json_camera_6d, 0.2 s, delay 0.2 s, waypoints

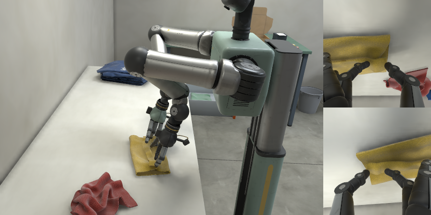R -58 129 1595, -38 87 32, 9 38 -92, 34, tips 0 -27 145, 23 99 132, 0 25 147, -23 100 131. L -19 218 1391, -39 87 31, 6 36 -93, 34, tips 0 27 145, 23 -102 130, 0 -25 147, -23 -97 134. Base. Camera 1625, 5 -91 -41
{"right": {"position": [-0.058, 0.129, 1.595], "rotation": [0.922, 0.317, 0.223, 0.092, 0.380, -0.920], "gripper": 0.034, "thumb": [0.000, -0.027, 0.145], "index": [0.023, 0.099, 0.132], "middle": [0.000, 0.025, 0.147], "ring": [-0.023, 0.100, 0.131]}, "left": {"position": [-0.019, 0.218, 1.391], "rotation": [0.920, 0.343, 0.189, 0.057, 0.360, -0.931], "gripper": 0.034, "thumb": [0.000, 0.027, 0.145], "index": [0.023, -0.102, 0.130], "middle": [0.000, -0.025, 0.147], "ring": [-0.023, -0.097, 0.134]}, "base": [0.000, 0.000, 0.000]}

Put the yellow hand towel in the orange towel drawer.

{"right": {"position": [-0.057, 0.128, 1.600], "rotation": [0.922, 0.317, 0.223, 0.092, 0.380, -0.921], "gripper": 0.034, "thumb": [0.000, -0.027, 0.145], "index": [0.023, 0.104, 0.128], "middle": [0.000, 0.024, 0.147], "ring": [-0.023, 0.103, 0.129]}, "left": {"position": [-0.016, 0.220, 1.388], "rotation": [0.920, 0.342, 0.188, 0.057, 0.359, -0.931], "gripper": 0.033, "thumb": [0.000, 0.027, 0.145], "index": [0.023, -0.103, 0.129], "middle": [0.000, -0.025, 0.147], "ring": [-0.023, -0.103, 0.129]}, "base": [0.000, 0.000, 0.000]}
